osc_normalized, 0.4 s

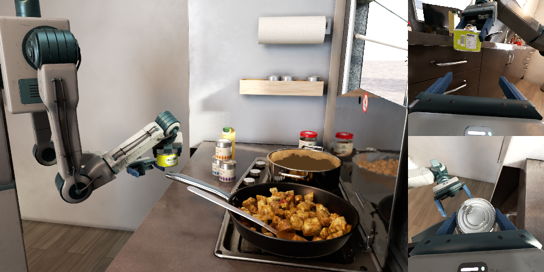R 479 -86 923, 29 61 -74, 91 -42 1, 82. L 443 7 826, 4 -100 0, -100 -4 0, 110. Camera -112 -1245 1336, 53 81 -26, 83 -55 0

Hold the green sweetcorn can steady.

[-0.113, 0.119, -0.249, 0.001, 0.000, -0.008, -0.32, 0.000, 0.000, 0.000, 0.000, 0.000, 0.000, -1.00]
